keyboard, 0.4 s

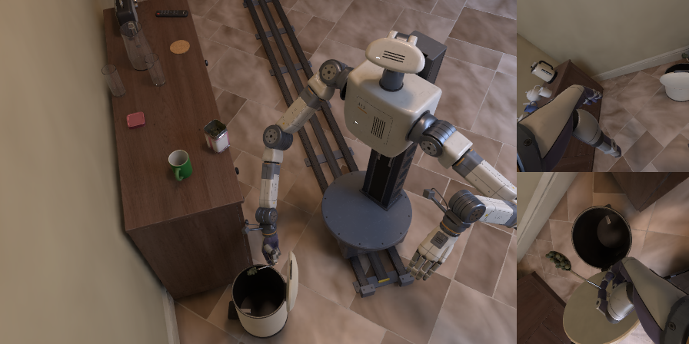R -58 1791 732, 35 29 -89, -29 94 19, 0, tips 18 37 105, 20 48 107, 7 45 63, -10 43 56, -22 41 51. L 401 1305 550, 0 100 0, 72 0 69, 96, tips 15 12 123, 21 -106 124, 4 -106 125, -13 -107 122, -28 -104 102. Base. Camera 2323, -6 83 56, 100 7 0

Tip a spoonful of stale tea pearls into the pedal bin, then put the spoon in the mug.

R> a1 f6 L> f6
